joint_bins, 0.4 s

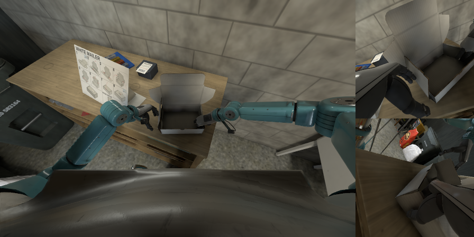R joints 66 41 -108 92 84 -20 -53, 417 -135 26, 29 -2 -96, -6 100 -4, 3, tips 15 35 124, 19 53 126, 4 53 125. L joints 11 29 -29 121 27 -74 38, 387 121 119, -13 -29 -95, -98 16 8, 73, tips 15 -3 125, 21 -91 125, 4 -91 126. Torso joints 450. Base. Head 0 60. Camera 96 1 640, 51 0 -86, 0 -100 0

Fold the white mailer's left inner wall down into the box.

128 128 128 128 128 128 128 0 127 128 128 128 128 128 128 128 128 154 107 97 110 113 109 115 194 128 128 128 128 128 129 128 128 128 128 128 128 128 128 128
